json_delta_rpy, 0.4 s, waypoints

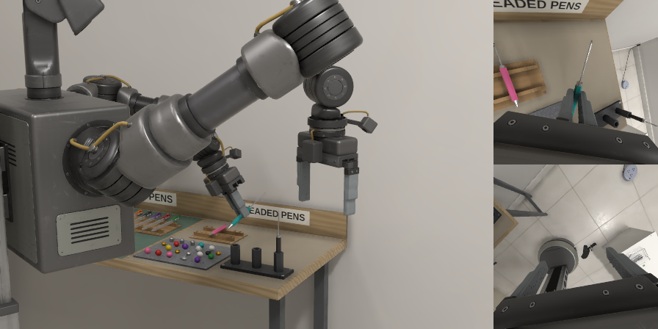R 427 -347 278, 0 0 -100, 0 -100 0, 110. L 638 205 95, 39 -30 -87, -7 -95 30, 11. Camera -478 -1349 640, 57 79 -21, 81 -59 -1

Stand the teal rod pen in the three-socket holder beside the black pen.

{"right": {"position": {"x": 0.2, "y": 0.3, "z": -0.5}}, "left": {"position": {"x": -24.8, "y": -56.6, "z": 27.4}, "rotation": {"roll": -4.6, "pitch": -23.6, "yaw": -16.9}, "grip": 0.08}}
